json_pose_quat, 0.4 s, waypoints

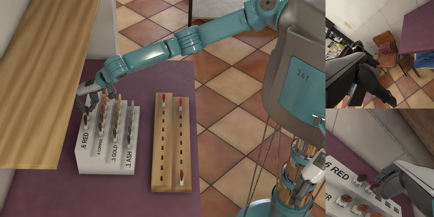R 553 -611 176, 4 -9 -100, 63 -77 9, 9, tips 15 34 124, 24 58 126, 7 59 125. L 373 169 269, 0 0 -100, -100 0 0, 96, tips 15 12 123, 21 -106 124, 4 -106 125. Base. Camera 1169 433 1247, -51 -54 -67, -72 69 0
{"right": {"position": [0.553, -0.611, 0.176], "rotation": [0.047, 0.940, 0.337, 0.004], "gripper": 0.009, "thumb": [0.015, 0.034, 0.124], "index": [0.024, 0.058, 0.126], "middle": [0.007, 0.059, 0.125]}, "left": {"position": [0.373, 0.169, 0.269], "rotation": [0.000, 0.707, -0.707, 0.000], "gripper": 0.096, "thumb": [0.015, 0.012, 0.123], "index": [0.021, -0.106, 0.124], "middle": [0.004, -0.106, 0.125]}, "base": [0.000, 0.000, 0.000]}

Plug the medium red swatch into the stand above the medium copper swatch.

{"right": {"position": [0.542, -0.568, 0.220], "rotation": [0.048, 0.939, 0.342, 0.005], "gripper": 0.016, "thumb": [0.015, 0.032, 0.124], "index": [0.024, 0.063, 0.126], "middle": [0.007, 0.062, 0.125]}}
